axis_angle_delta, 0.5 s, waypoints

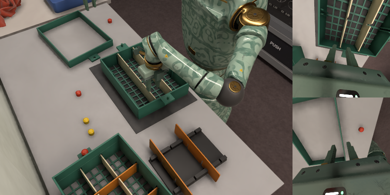R 511 -424 149, 0 -1 -100, -96 -27 1, 34. L 482 184 130, 0 0 -100, -100 -8 0, 30. Base. Camera 833 782 935, -29 -55 -79, -88 47 0

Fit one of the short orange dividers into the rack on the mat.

right position: 0.0 0.0 0.0; rotation: -0.92 -0.34 0.20 0.1
left position: -1.6 19.7 -1.1; rotation: 0.41 0.59 0.70 0.6
base: 0.0 0.0 0.0
